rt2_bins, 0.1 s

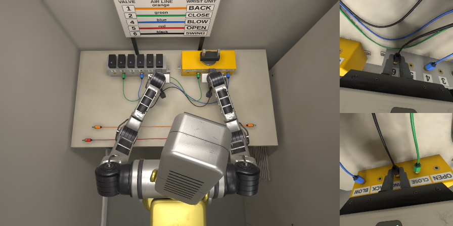R 572 -188 878, 48 1 -88, -1 100 0, 17. L 571 77 878, 49 -1 -87, 0 100 -1, 17. Base. Camera 76 23 2001, 25 0 -97, 0 -100 0

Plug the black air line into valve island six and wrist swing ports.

0 131 128 128 128 128 128 255 131 128 128 128 128 128 255 128 128 128
